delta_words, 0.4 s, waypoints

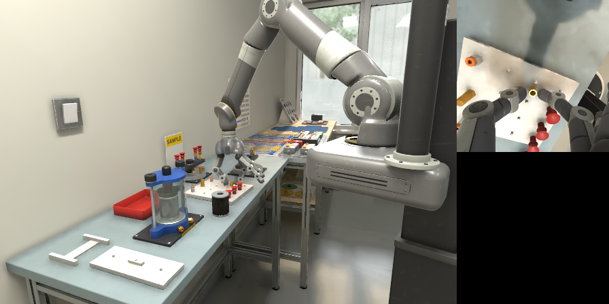R 2 369 1108, 3 100 0, 99 -3 -14, 18, tips 0 -23 175, 30 122 159, 0 18 176, -30 121 160. Base. Camera 1257, -1 22 98, 100 3 0

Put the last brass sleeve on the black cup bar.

R down 1 tipaway 0 open 8t500498502i500503498m500504502r500503498
